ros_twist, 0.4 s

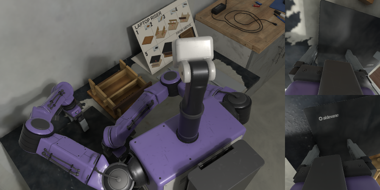R 297 181 49, 20 6 -98, 94 27 21, 94. L 530 246 50, -21 -6 -98, -94 -27 21, 94. Base. Camera -249 314 1113, 55 -30 -77, -52 -85 -4

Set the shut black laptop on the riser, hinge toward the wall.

right_twist: {linear: {x: 0.004, y: -0.007, z: 0.173}, angular: {x: 0.00, y: 0.00, z: 0.03}}
right_gripper: {position: 0.094}
left_twist: {linear: {x: 0.003, y: -0.001, z: 0.172}, angular: {x: 0.00, y: 0.00, z: 0.03}}
left_gripper: {position: 0.094}
cmd_vel: {linear: {x: 0.000, y: 0.000}, angular: {z: 0.000}}
